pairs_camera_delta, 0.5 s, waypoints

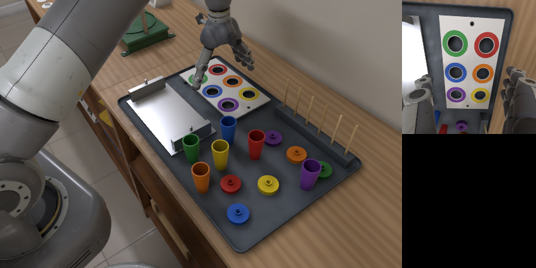R 62 -190 1015, 8 68 73, 82 -45 34, 152, tips 0 -92 176, 30 90 178, 0 90 178, -30 90 178. Camera 690, -6 -68 -73

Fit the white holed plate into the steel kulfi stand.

position x=+4 y=+35 z=+34 rotation rx=+0.4 ry=-0.1 rz=-0.2 thumb thumb_x=+0 thumb_y=+0 thumb_z=+0 index index_x=+0 index_y=+0 index_z=+0 middle middle_x=+0 middle_y=+0 middle_z=+0 ring ring_x=+0 ring_y=+0 ring_z=+0
